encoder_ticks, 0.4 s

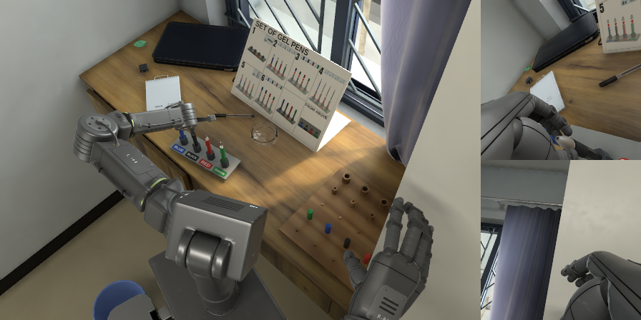R joints 55 143 14 123 -6 21 -153, 234 -120 1640, 53 74 -42, 65 -3 76, 81, tips 13 -10 103, 18 89 104, 3 90 105, -11 90 102, -24 88 86. L joints 68 115 -100 105 47 -51 93, 247 667 1009, 0 0 -100, -23 -97 0, 15, tips 13 -26 105, 20 -52 106, 5 -53 105, -8 -34 55, -18 -33 50. Torso joints 843. Base. Camera 5 -276 2165, 22 53 -82, 87 -49 -8
2669,3677,2207,3450,1982,2292,303,81,13,-10,103,18,89,104,3,90,105,-11,90,102,-24,88,86,2817,3354,914,3248,2581,1466,3101,15,13,-26,105,20,-52,106,5,-53,105,-8,-34,55,-18,-33,50,843,0,0,2048

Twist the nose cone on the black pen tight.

2670,3677,2207,3451,1982,2292,303,81,13,-10,103,18,89,104,3,90,105,-11,90,102,-24,88,86,2833,3283,937,3219,2626,1245,3315,0,13,-29,105,20,-45,105,5,-46,105,-8,-34,55,-17,-33,50,843,0,0,2048
